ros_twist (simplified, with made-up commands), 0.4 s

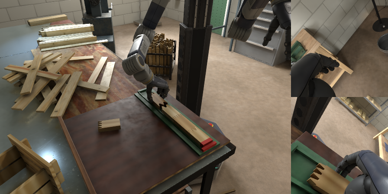R 295 -337 47, -1 0 -100, -35 94 1, 41, tips 16 18 124, 24 74 125, 7 74 125, -10 43 55, -22 42 51. L 509 12 325, 0 0 -100, -100 0 0, 96, tips 15 12 123, 21 -106 124, 4 -106 125, -13 -107 122, -28 -104 102. Base. Camera 1075 -525 599, -82 14 -56, 19 98 -3

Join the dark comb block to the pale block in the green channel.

right_twist: {linear: {x: 0.029, y: 0.011, z: -0.005}, angular: {x: 0.00, y: 0.00, z: 0.00}}
right_gripper: {position: 0.026}
right_thumb: {thumb_x: 0.000, thumb_y: 0.000, thumb_z: 0.000}
right_index: {index_x: 0.000, index_y: 0.000, index_z: 0.000}
right_middle: {middle_x: 0.000, middle_y: 0.000, middle_z: 0.000}
right_ring: {ring_x: 0.000, ring_y: 0.000, ring_z: 0.000}
right_little: {little_x: 0.000, little_y: 0.000, little_z: 0.000}
left_twist: {linear: {x: 0.000, y: 0.000, z: 0.000}, angular: {x: 0.00, y: 0.00, z: 0.00}}
left_gripper: {position: 0.096}
left_thumb: {thumb_x: 0.000, thumb_y: 0.000, thumb_z: 0.000}
left_index: {index_x: 0.000, index_y: 0.000, index_z: 0.000}
left_middle: {middle_x: 0.000, middle_y: 0.000, middle_z: 0.000}
left_ring: {ring_x: 0.000, ring_y: 0.000, ring_z: 0.000}
left_little: {little_x: 0.000, little_y: 0.000, little_z: 0.000}
cmd_vel: {linear: {x: 0.000, y: 0.000}, angular: {z: 0.000}}
